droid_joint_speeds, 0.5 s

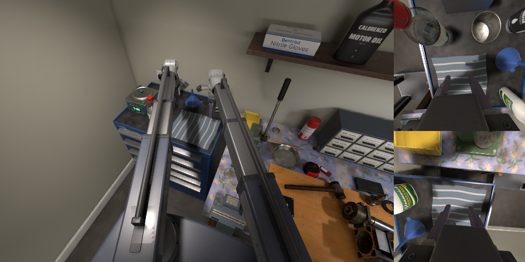R joints -30 189 189 0 -90 120, 723 220 238, 0 0 -100, -100 0 0, 42. L joints 23 151 180 0 -90 67, 723 458 237, 0 0 -100, 100 0 0, 42. Torso joints 787. Camera 32 31 933, 59 24 -77, 38 -92 0

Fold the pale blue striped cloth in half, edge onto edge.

[0.00, 0.000, 0.000, 0.00, 0.00, 0.00, 0.48, 0.00, 0.001, 0.001, 0.00, 0.00, 0.00, 0.48, -0.083]
